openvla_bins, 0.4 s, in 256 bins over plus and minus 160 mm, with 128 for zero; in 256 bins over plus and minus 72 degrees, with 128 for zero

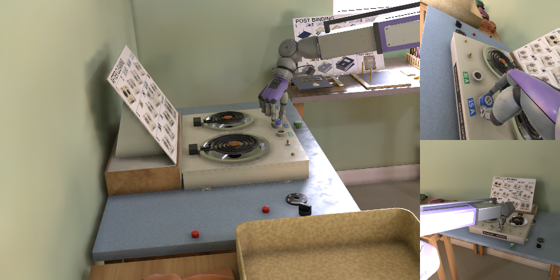R 218 -65 1589, 8 92 39, -67 34 -66, 8, tips 16 27 122, 15 65 123, 7 34 81, -8 30 74, -17 31 65. Base. Camera 662, -8 -92 -39

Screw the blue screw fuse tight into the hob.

128 127 128 132 184 152 0 128 128 128 128 128 128 128 127 124 128 127 125 128 128 125 128 128 128
